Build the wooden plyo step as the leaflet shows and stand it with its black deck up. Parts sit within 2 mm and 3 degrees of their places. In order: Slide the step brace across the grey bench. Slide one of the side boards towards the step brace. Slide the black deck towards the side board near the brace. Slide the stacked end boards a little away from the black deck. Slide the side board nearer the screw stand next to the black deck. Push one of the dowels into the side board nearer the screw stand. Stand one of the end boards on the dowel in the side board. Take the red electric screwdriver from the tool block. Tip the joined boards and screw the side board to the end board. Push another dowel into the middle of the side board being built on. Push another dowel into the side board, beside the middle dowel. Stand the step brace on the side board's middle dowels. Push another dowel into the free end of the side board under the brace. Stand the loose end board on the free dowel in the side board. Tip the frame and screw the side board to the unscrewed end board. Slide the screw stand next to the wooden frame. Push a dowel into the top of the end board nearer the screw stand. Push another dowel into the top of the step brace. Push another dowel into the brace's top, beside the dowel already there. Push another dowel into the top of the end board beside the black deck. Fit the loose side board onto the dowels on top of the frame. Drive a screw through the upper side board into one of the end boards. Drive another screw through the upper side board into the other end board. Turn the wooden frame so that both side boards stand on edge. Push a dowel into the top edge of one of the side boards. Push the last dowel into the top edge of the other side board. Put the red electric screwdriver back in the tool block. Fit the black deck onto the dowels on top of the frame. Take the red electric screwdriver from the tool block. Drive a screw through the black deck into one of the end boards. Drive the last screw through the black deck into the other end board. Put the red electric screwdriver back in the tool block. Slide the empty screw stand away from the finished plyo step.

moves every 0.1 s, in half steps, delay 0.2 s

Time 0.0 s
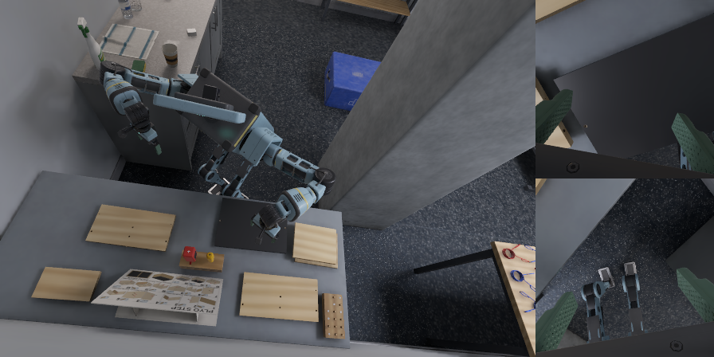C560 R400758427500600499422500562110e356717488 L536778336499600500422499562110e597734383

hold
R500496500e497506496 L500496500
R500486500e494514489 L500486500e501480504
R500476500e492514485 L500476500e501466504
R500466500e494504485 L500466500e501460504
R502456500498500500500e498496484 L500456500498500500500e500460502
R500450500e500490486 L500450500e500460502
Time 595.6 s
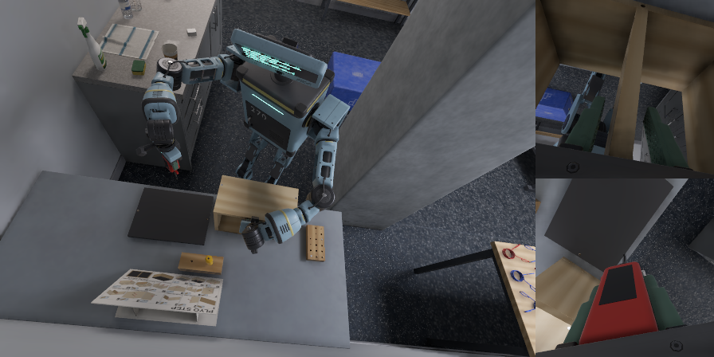C560 R436727386500600500431499572042e428682462 L526778352508579561401500512044e588721357

hold
L500500500500500500460
L500500500500500500460
L500500500500500500461
hold
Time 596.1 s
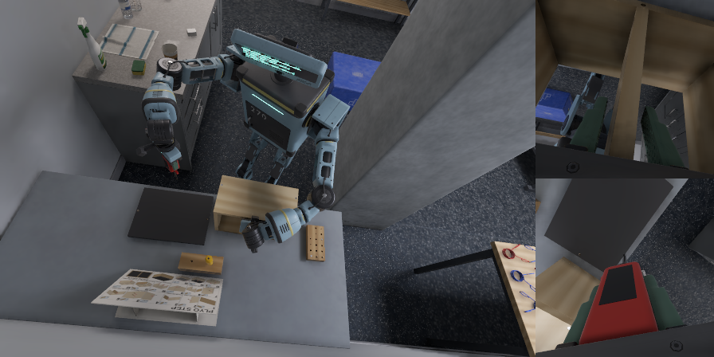C560 R436727386499600500431499572042e428682462 L526779352507579561401500512024e588721357

hold
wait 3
L500496504497500499500
L501486515487500500500
L501472525477500502500
L502464529471500502500
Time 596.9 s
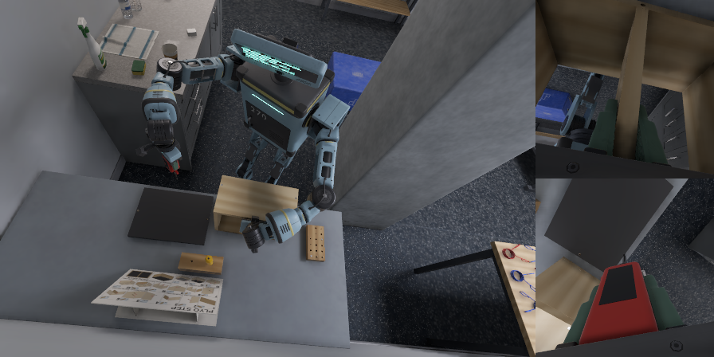C560 R436728386500600500431499572042e428683462 L526779353507579560401499512018e590721356

L501460525469500503500
L500454517469500503500
L499452515469498503500e526462497
L502458516471498502500e521466499
L502466523475500503500e515474499
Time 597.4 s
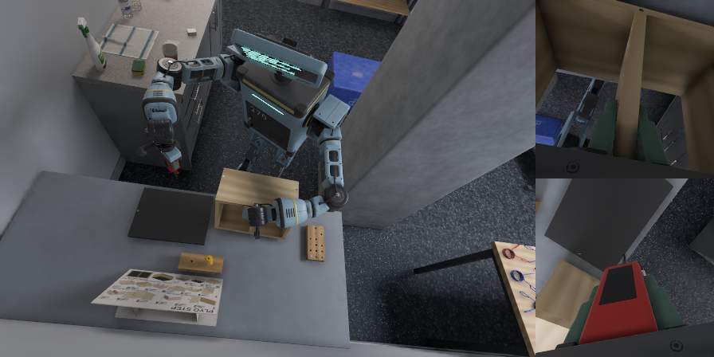C560 R436727386499600500431499572042e428682462 L527772360504592540401500512018e599715355

L503470525475502503500e510478498
L501474527473502501500e506482500
L504478533471502502500e502484499
L504482539469500503500e496484500
L505490549473500501500e489490498
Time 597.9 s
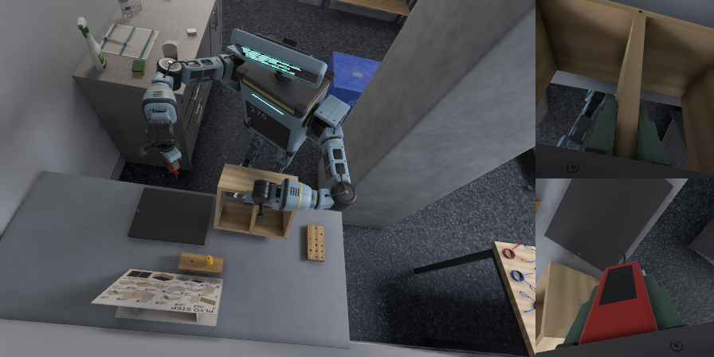C560 R436727386499600500431499572042e428682462 L527766367501599514401500512018e604710355

L504492552473500501500e480492497
L504492552473500501500e469492497
L504486539477500502500e469490497
L498472494487502500500e491482499
L493458452e515476501
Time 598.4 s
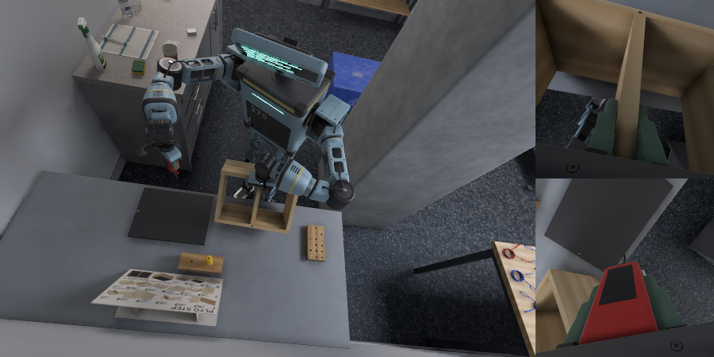C560 R436728386500600500431499572042e429682462 L529764382498599483401500511018e598707355

L491458424e522476502
L489472419e522484501
L489482419e517492500
L489486423e511494500
L494500436e505500502
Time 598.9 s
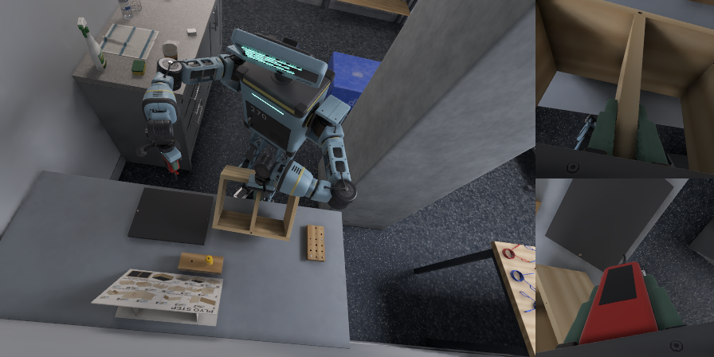C560 R436728386499600500431499572042e428682462 L528761366498598481401501513018e603705355

L497514463494498502500e501506502
L501512508484498502500e494504500
L503514544475498503500e487508499
L506520557475502503500e478514499
L506524551479504501500e472518500
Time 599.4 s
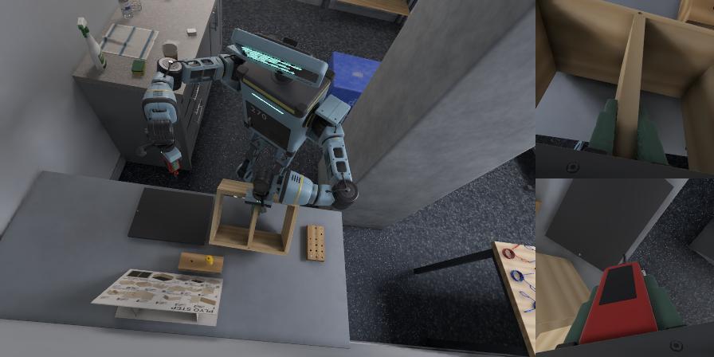C560 R436727386499600500431499572042e429682462 L526765357496595470401500510018e602706355

L504528541479502501500e466522500
L505532530477502500500e464526501
L504534522477502500500e465528502
L504530518477500502500e461522504
L503528514477500502500e455510504
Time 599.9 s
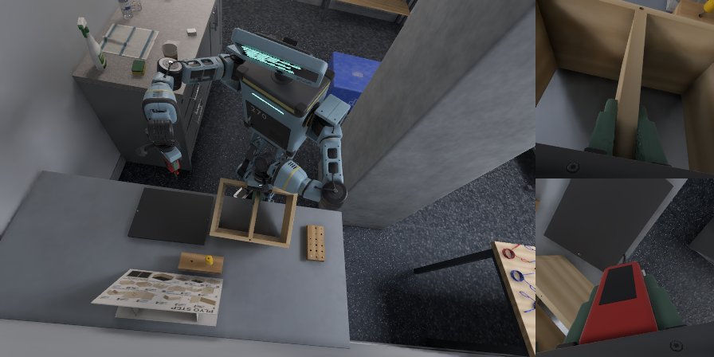C560 R436728386500600500431499572042e429683462 L527770368493585448401500512018e595711355

L502526512479500501500e449502506
L502524510479498501500e445500507
L502522510481498501500e447500511
L502518512485500499500e453504511
L502512512489502500500e466504511
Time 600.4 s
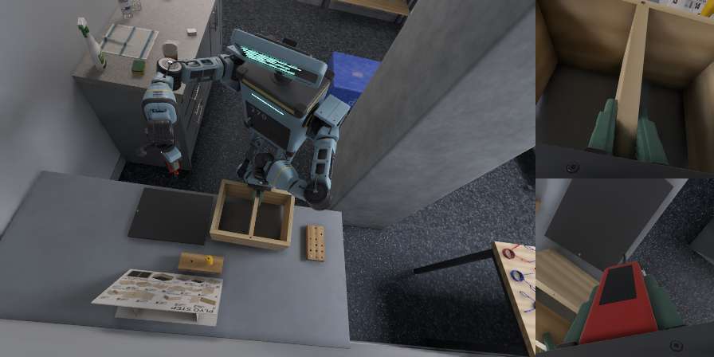C560 R436728386500600500431499572042e428682462 L528781371491567426401499511018e578716357

L501504508e481502507
Le492502503
hold
hold
L501506504500500500522e492496503
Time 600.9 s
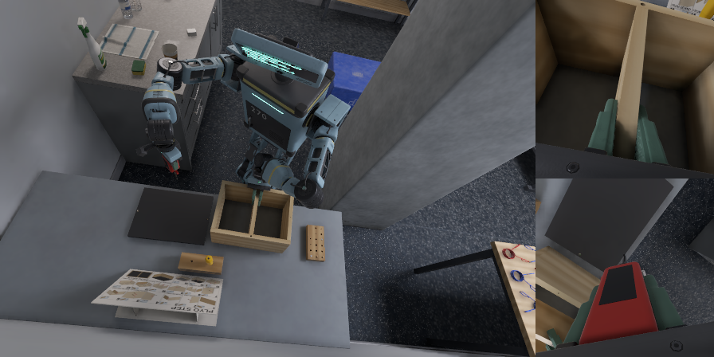C560 R436728386500600500431499572042e428683462 L528783372491562422401500511018e574716358

L501502502e490486502
L502498499e490482502
L502494499502500499500e491480499
L501476497e493462498
L502456493506500498500e502440495
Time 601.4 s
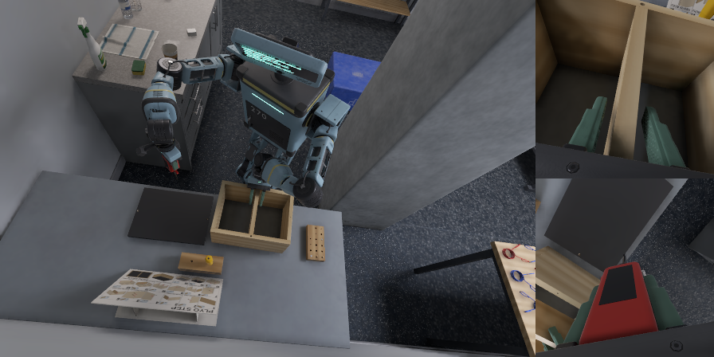C560 R436728386500600500431499572042e429682462 L528783372491562422401499511040e572712358

L504438482515500499500e540422487
L508436469526500497500
L511450455535500496500e608442488
L513476448540500494500e614472492
L513488442543500495500
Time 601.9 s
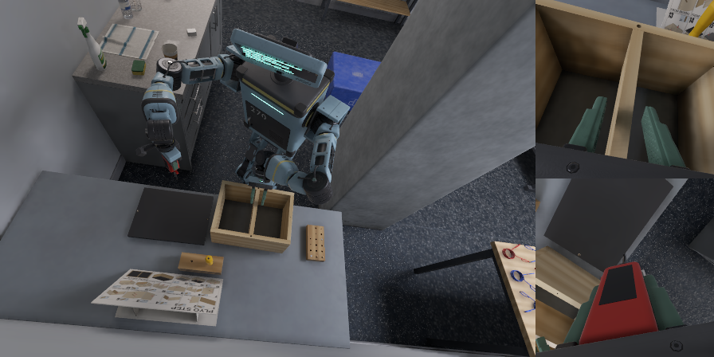C560 R436727386500600500431500572042e429682462 L529769367492573432401500512040e587694355

L512492445545500494500
L510490445543502495500
L512492446543502495500
L514492446543500495500
L513492448543502495500
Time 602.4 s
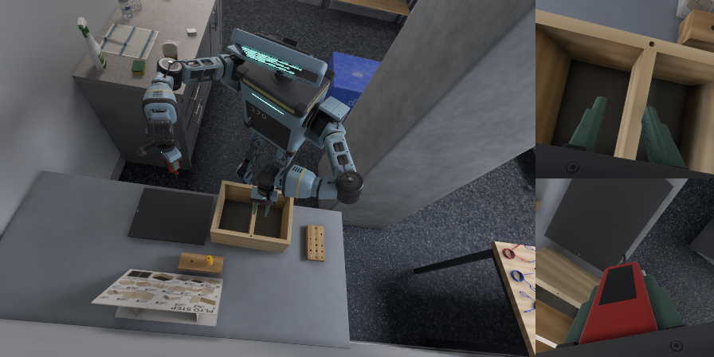C560 R436727386500600500431500572042e429682462 L532766352496594467401501512040e608692356

L510492458537502495500
L507492468526502497500
L505496483515500499500
hold
hold
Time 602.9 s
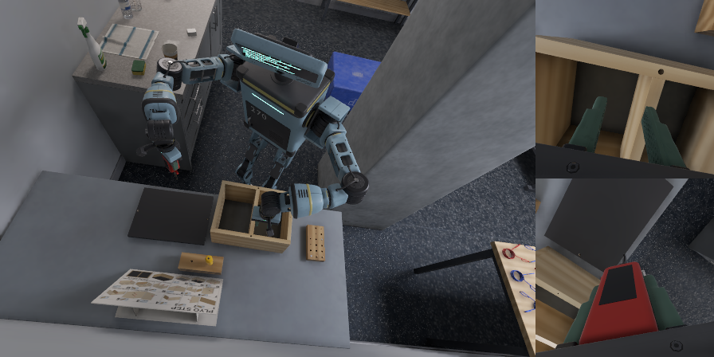C560 R436728386500600500431499572042e429682462 L534764340500600500401500513040e609693356

hold
L500500500 B500500501
B502499507
B506497520
B511495534
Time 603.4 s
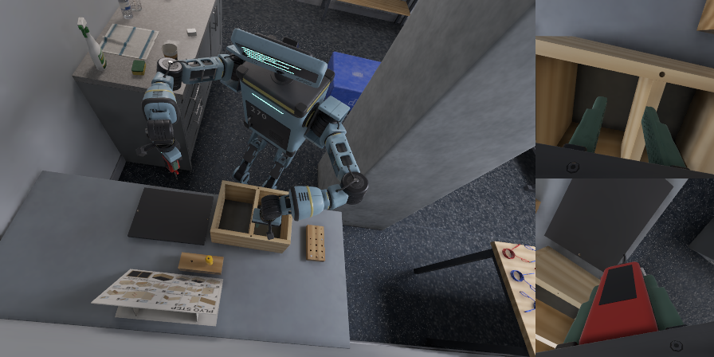C560 R436727386500600500431499572042e429682462 L535764340500600500401500513040e609693356

B515494547
B519493557
B521492565
B523491570
B523491572
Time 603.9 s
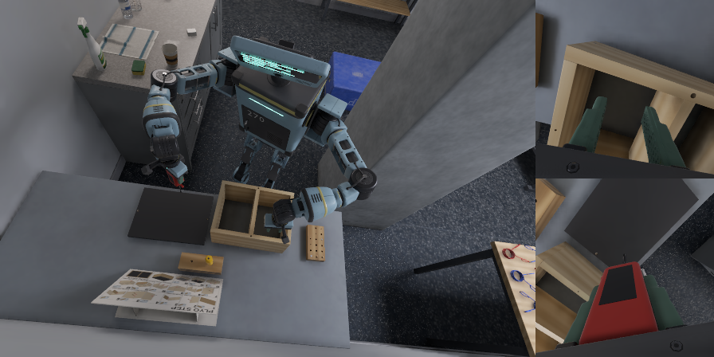C560 R447727364500600500419499559042e427682433 L551764335500600500400500496040e624693365

B523491572
B522492567
B520493562
B516494552
B513495541
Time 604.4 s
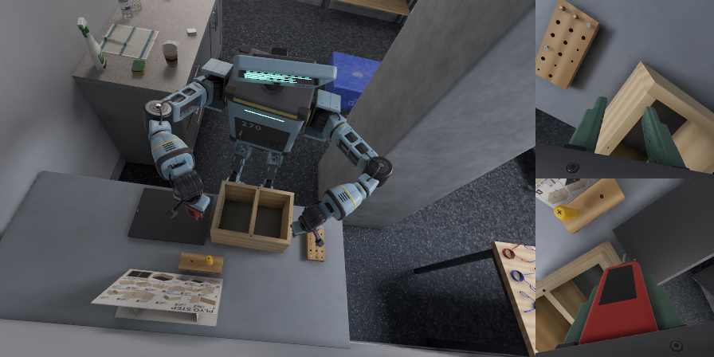C560 R468727335499600500407499538042e431682401 L577764333500600500404500472040e638693378

B509496528
B504498514
hold
hold
hold
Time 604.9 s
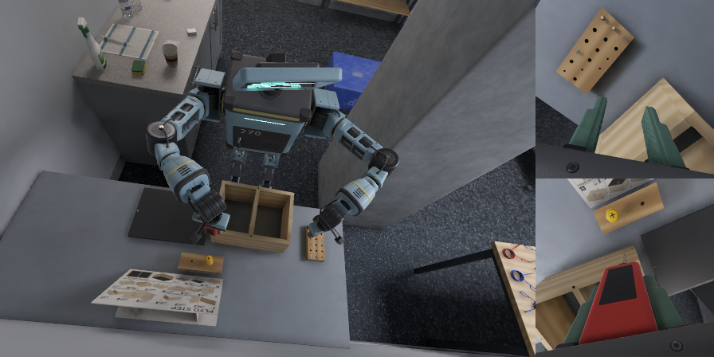C560 R483728322499600500403499525042e437682382 L591764334500600500409500459040e646693387

hold
hold
hold
hold
L502502498500500500480
